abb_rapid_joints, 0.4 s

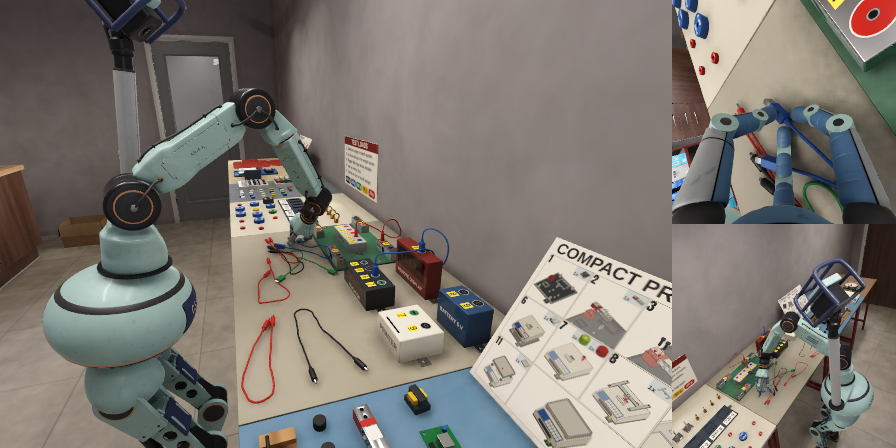R joints -16 44 101 58 50 38, 407 306 19, -24 64 -73, 25 -68 -68, 20, tips 0 -18 146, 15 9 146, -15 9 146. Torso joints 287. Base. Camera 236 -915 499, 25 91 -33, 96 -27 -1
MoveAbsJ [-16.3,44.3,100.8,58.2,50.4,38.3], vmax, fine, tool0;
g_MoveTo 19.5;
Set_thumb [0.0,-18.2,145.9];
Set_index [15.2,8.8,146.1];
Set_middle [-15.1,8.8,146.3];
Set_torso [287.2];
Set_base [0.0,0.0,0.0];

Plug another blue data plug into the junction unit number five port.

MoveAbsJ [-16.3,45.3,100.4,58.8,50.0,37.5], vmax, fine, tool0;
g_MoveTo 23.6;
Set_thumb [0.0,-18.8,146.1];
Set_index [16.6,12.1,147.9];
Set_middle [-16.8,12.0,147.1];
Set_base [0.1,0.2,0.0];
